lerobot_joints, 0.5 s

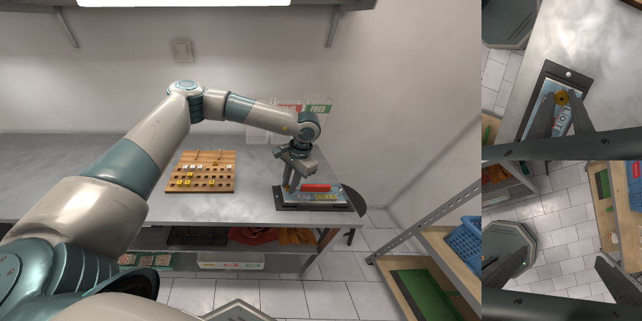R joints 31 106 -12 128 -67 97 -147, 338 -499 237, 0 0 -100, 0 -100 0, 128. L joints 97 20 -100 102 -85 81 -134, 568 27 69, 0 -1 -100, 58 82 -1, 26. Torso joints 617. Base. Head 24 41. Camera 132 32 551, 69 31 -66, 41 -91 0
{"right_j1.pos": 31.2, "right_j2.pos": 106.3, "right_j3.pos": -12.3, "right_j4.pos": 127.5, "right_j5.pos": -66.8, "right_j6.pos": 96.7, "right_j7.pos": -147.2, "right_grip.pos": 100, "left_j1.pos": 97.1, "left_j2.pos": 19.9, "left_j3.pos": -100.0, "left_j4.pos": 101.9, "left_j5.pos": -84.9, "left_j6.pos": 80.7, "left_j7.pos": -134.4, "left_grip.pos": 20, "t1.pos": 617.2, "forward.pos": 0.0, "left.pos": 0.0, "turn_left.pos": 0.0, "pan.pos": 24.0, "tilt.pos": 40.9}

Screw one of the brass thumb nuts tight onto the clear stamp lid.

{"right_j1.pos": 31.2, "right_j2.pos": 106.2, "right_j3.pos": -12.3, "right_j4.pos": 127.5, "right_j5.pos": -66.8, "right_j6.pos": 96.7, "right_j7.pos": -147.2, "right_grip.pos": 100, "left_j1.pos": 96.6, "left_j2.pos": 20.0, "left_j3.pos": -99.6, "left_j4.pos": 101.7, "left_j5.pos": -85.1, "left_j6.pos": 81.0, "left_j7.pos": -162.9, "left_grip.pos": 28, "t1.pos": 617.4, "forward.pos": 0.0, "left.pos": 0.0, "turn_left.pos": 0.0, "pan.pos": 23.9, "tilt.pos": 40.9}
